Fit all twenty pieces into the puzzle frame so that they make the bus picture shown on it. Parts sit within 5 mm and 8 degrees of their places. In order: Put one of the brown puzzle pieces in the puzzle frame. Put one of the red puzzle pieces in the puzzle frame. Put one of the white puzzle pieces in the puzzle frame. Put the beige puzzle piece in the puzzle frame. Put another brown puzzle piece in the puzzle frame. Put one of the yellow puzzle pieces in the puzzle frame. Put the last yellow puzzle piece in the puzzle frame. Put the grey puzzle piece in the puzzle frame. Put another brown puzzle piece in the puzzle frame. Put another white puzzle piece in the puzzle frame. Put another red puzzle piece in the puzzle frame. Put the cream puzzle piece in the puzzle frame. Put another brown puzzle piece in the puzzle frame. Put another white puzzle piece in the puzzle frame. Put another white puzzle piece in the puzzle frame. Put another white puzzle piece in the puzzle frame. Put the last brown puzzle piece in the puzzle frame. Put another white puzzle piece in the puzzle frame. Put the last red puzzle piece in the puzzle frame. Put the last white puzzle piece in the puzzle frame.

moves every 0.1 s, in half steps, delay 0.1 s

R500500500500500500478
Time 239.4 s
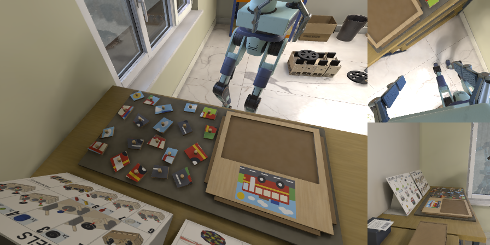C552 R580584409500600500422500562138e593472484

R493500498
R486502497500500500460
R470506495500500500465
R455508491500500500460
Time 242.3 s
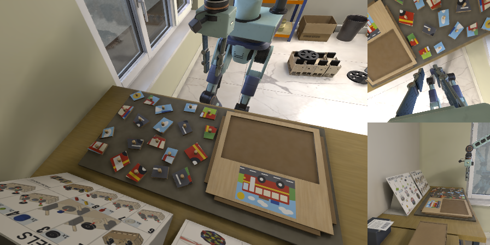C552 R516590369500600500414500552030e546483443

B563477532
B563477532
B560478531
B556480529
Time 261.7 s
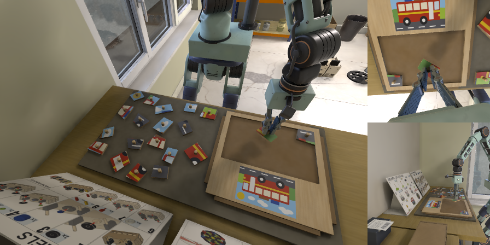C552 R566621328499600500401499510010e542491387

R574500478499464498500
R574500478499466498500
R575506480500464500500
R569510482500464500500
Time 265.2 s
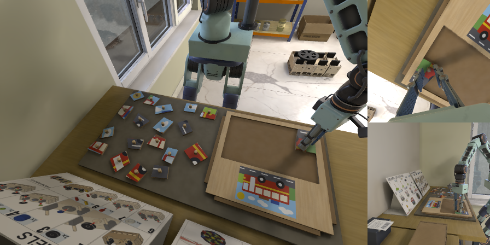C552 R595631320500600499411499455031e554507376

R492472506500508500500
R481470511502514499500
R465472519502524499500
R449476529500534500500
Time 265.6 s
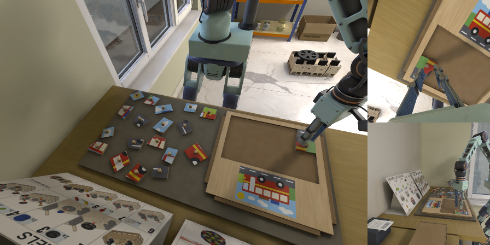C552 R590625322500600500406500465031e551501380

R434482538500538500500
R421488544500538500500
R412494549500538500500
R408498553501538502500
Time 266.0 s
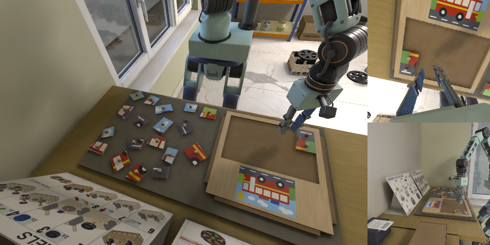C552 R574622332500600499400500494031e545491388

R406500554503538501500
R408500553503538501500
R406500554501538502500
R406500554500538500500
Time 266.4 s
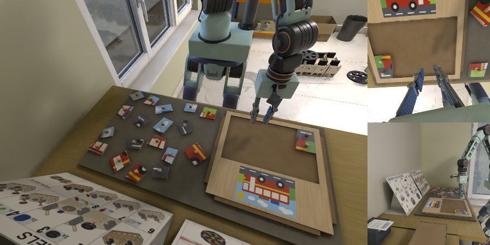C552 R551622346500600499404500527031e538483397

R403500553500538500500
R405500552501538502500
R408500553503538501500
R406500554503538501500
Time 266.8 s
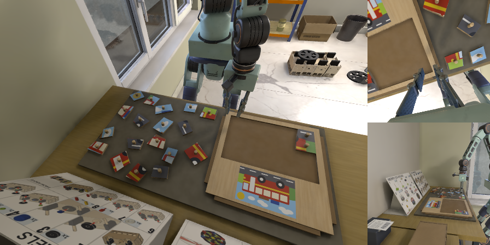C552 R533622356500600499414501551031e530479405

R404500555501538502500
R406500554501538502500
R412500551501538502500
R416500547501538502500
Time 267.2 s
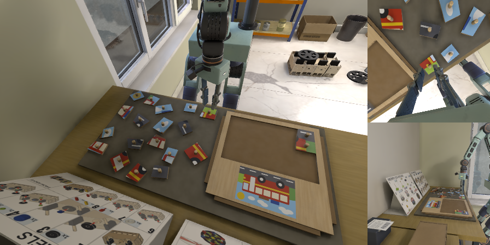C552 R512622368500600500433500574031e523476411

R429504541500538500500
R443510534500536500500
R459514522501528502500
R473512513501518502500
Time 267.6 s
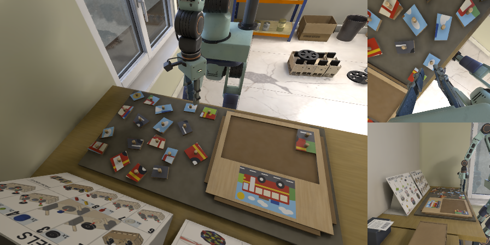C552 R499624376500600499454501589031e519476412

R487510506501508502500
R497506504
hold
hold
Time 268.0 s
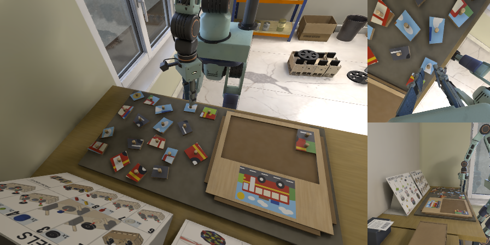C552 R498625377500600499457500590031e518477411

hold
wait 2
R502514499
R502526499
R502532499
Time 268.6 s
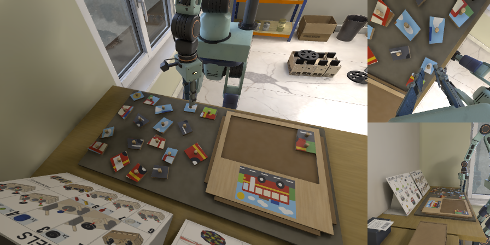C552 R498628377499600500457500590031e517478408

R502530499
R500522500
R500512500
R500506500500502500500
